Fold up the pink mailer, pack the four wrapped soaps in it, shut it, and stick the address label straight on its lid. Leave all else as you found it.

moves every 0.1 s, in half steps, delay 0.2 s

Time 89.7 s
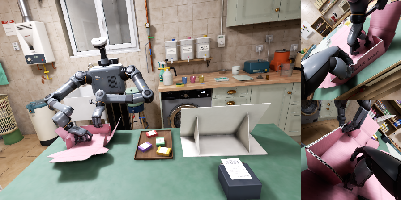C521 R372654489501600500600499496026t518517607i527576609m506544575r487540567e295597557 L392638513499600492507508599000t517456620i524443624m506444623r487445621e483607558

R484428487i500500499
R483420485i500498498
R481418484i500497498
R480424485
R488454489
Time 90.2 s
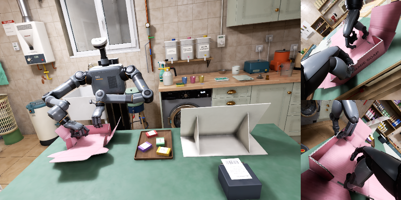C521 R368639487500600500600500495027t518517607i527578610m506544575r487540567e292590557 L392638513499600492507508599000t517456620i524443624m506444623r487445621e483607558

R497486495
hold
hold
Rt500499501i500501501
Rt499495507i500507509m500501511
Rt499486514i501518514m500515534
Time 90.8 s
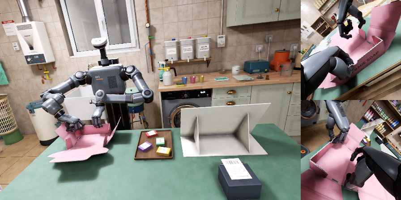C521 R366630486500600500600500495026t518517607i527576609m506544575r487540567e292587556 L392638513499600492507508599000t517456620i524443624m506444623r487445621e483607558

Rt499475514i502524513m500538547
Rt500475508i502519506m500558538
Rm500546518
Ri500504499m500528502
Ri500503499m500513499 Lt505473485i498522489m500510494r500504499
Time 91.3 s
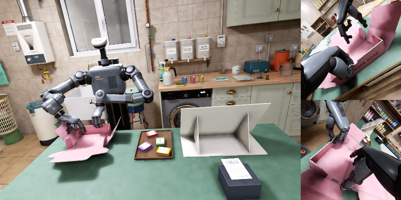C521 R366630486500600500600500495093t517489623i529603624m506594626r487540567e292587556 L392638513499600492507508599000t517456620i524443624m506444623r487445621e483607558

Rm500507499
R498500497i500499500m500501500
R494498495496500498500t500510503i500494502m500492500r500500499
R490498492493500497500t500502501i500499501m500498500r500501500
R488500494493500497500t500504501i500496501m500496500r500501500
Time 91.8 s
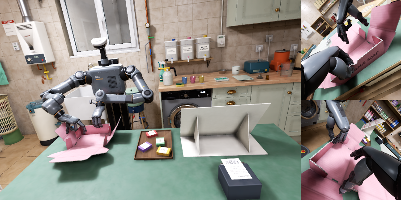C521 R366630485500600500600500495096t517487622i529605624m506606625r487540567e292587556 L392638513499600492507508599000t517457620i524443623m506444622r487445621e483607558

R490498492492498496500t500504501i500496501r500500501
R490498492492498496500t500514503i500494501m500492500r500500498
R489500491495498496500t500501500i500503499m500499500r500499500
R490500492495498496500t500501499i500503498m500496500
R492500491494500495500t500498498i500499498m500496500
